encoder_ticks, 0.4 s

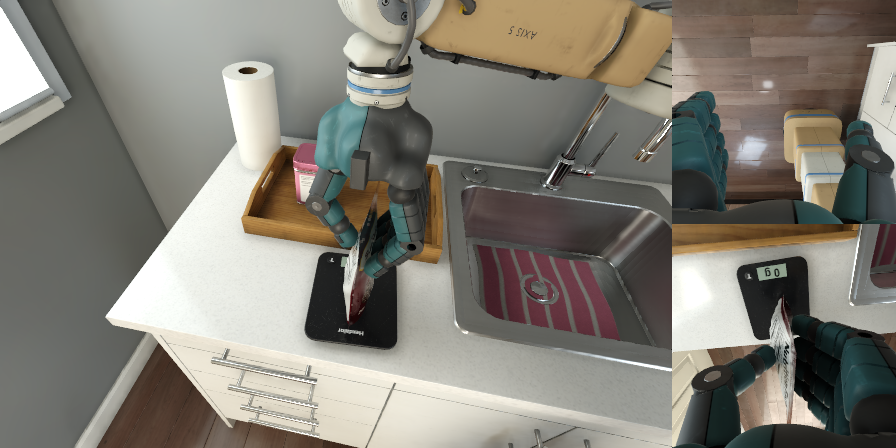R joints 11 82 109 -89 102 29, 389 -474 196, -4 9 -100, -100 9 4, 16, tips 0 -23 179, 43 19 182, 14 20 182, -14 20 182, -43 19 182. L joints 54 16 64 18 -116 99, 652 242 119, 0 0 -100, 0 -100 0, 156, tips 0 97 180, 43 -93 183, 14 -93 183, -14 -93 183, -43 -93 183. Torso joints 609. Camera 382 -181 510, 11 -69 -71, -98 -18 3
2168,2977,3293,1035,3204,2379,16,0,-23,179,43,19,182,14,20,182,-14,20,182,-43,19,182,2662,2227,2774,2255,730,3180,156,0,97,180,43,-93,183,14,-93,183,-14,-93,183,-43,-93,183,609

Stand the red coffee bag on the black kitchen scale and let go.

2164,2979,3290,1035,3199,2374,2,0,-9,174,43,11,180,14,14,181,-14,14,181,-43,13,180,2662,2227,2775,2254,730,3180,156,0,97,180,43,-93,183,14,-93,183,-14,-93,183,-43,-93,183,609
